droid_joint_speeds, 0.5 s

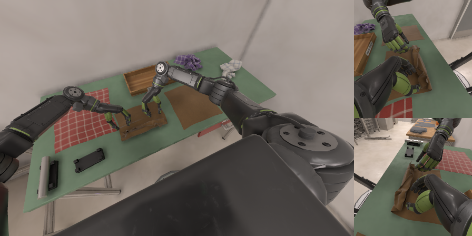R joints 60 24 -63 64 104 -86 -40, 458 -71 910, -51 3 -86, 12 99 -4, 35, tips 15 22 125, 21 72 125, 4 72 126, -13 72 122, -28 75 109. L joints 71 30 -86 66 123 -76 -47, 455 98 909, -51 -3 -86, -13 99 4, 36, tips 15 -21 125, 21 -73 125, 4 -72 126, -12 -73 122, -28 -75 109. Torso joints 475. Base. Head -25 58. Camera 88 -29 1429, 48 -22 -85, -42 -91 0

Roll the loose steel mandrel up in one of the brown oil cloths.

[0.00, 0.25, 0.05, 0.52, -0.17, 0.21, 0.22, 0.63, 0.000, 0.000, 0.000, 0.000, 0.000, 0.000, 0.000, 0.000, 0.000, 0.000, 0.000, 0.000, 0.000, 0.000, 0.000, 0.10, 0.24, 0.01, 0.50, -0.23, 0.29, 0.23, 0.62, 0.000, 0.000, 0.000, 0.000, 0.000, 0.000, 0.000, 0.000, 0.000, 0.000, 0.000, 0.000, 0.000, 0.000, 0.000, 0.000, 0.000, 0.000, 0.000, 0.00, 0.00]
